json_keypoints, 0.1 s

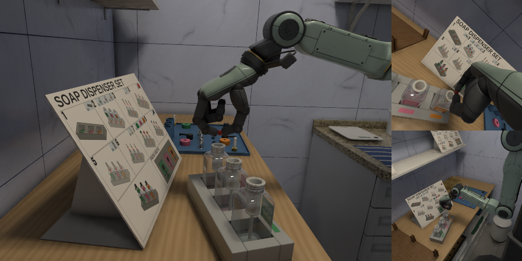R 474 194 155, 0 -1 -100, 92 38 0, 1, tips 22 40 128, 25 66 131, 8 53 80, -13 50 71. Base. Camera 295 766 341, 36 -89 -28, -92 -39 4
{"arm": {"points": [473.1, 194.8, 275.1, 464.1, 190.0, 155.1, 483.3, 198.0, 155.1], "thumb": [22.2, 39.8, 128.4], "index": [24.8, 66.0, 130.6], "middle": [8.5, 53.4, 79.8], "ring": [-13.1, 49.7, 71.5]}, "base": [0.0, 0.0, 0.000]}

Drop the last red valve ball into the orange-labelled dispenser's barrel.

{"arm": {"points": [472.7, 197.2, 259.2, 463.4, 193.5, 139.2, 482.0, 201.5, 139.2], "thumb": [22.5, 42.7, 127.4], "index": [25.7, 62.7, 128.8], "middle": [8.5, 53.0, 80.2], "ring": [-13.1, 49.2, 72.0]}, "base": [0.1, 0.0, 0.000]}
